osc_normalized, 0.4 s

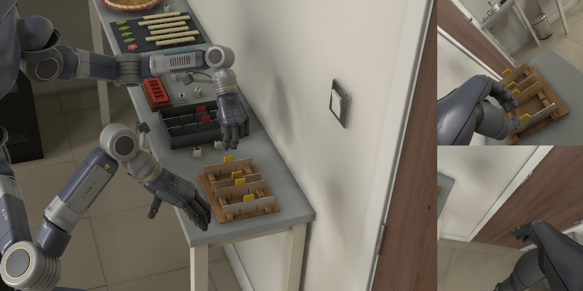R 517 -238 245, 0 0 -100, 100 0 0, 96, tips 15 -12 123, 21 106 124, 4 106 125, -13 107 122, -28 104 102. L 587 202 113, 3 -9 -100, -39 91 -9, 13, tips 15 -33 124, 24 -61 126, 7 -61 125, -10 -40 66, -21 -39 59. Base. Camera 705 -1378 1350, -7 78 -62, 99 10 1

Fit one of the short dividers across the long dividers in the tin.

[0.000, -0.002, 0.000, 0.000, 0.000, 0.000, -1.00, 0.000, 0.000, 0.000, 0.000, 0.000, 0.000, 0.000, 0.000, 0.000, 0.000, 0.000, 0.000, 0.000, 0.000, 0.000, 0.232, -0.515, -0.002, 0.000, 0.000, 0.000, 0.73, 0.000, 0.000, 0.000, 0.000, 0.000, 0.000, 0.000, 0.000, 0.000, 0.000, 0.000, 0.000, 0.000, 0.000, 0.000, 0.000, 0.000, 0.000]
